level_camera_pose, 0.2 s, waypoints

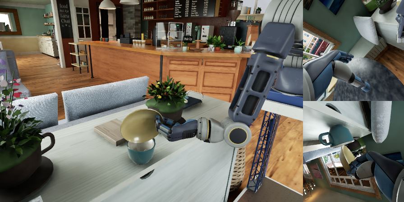R 30 264 531, -70 -21 68, -71 30 -64, 0, tips 10 32 104, 17 44 104, 4 44 105, -10 46 102. L 455 28 331, 0 100 0, 74 0 67, 81, tips 13 10 103, 18 -89 104, 3 -89 105, -11 -90 102. Camera 408, 1 35 94, 100 -2 0
R507566383430479568429530436000t500500500i500500500m500500500r500500500 L614507333500600500574500567081t500500500i500500500m500500500r500500500

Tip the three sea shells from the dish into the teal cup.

R508566382430478567429531436000t499527487i499487494m500498499r501491495
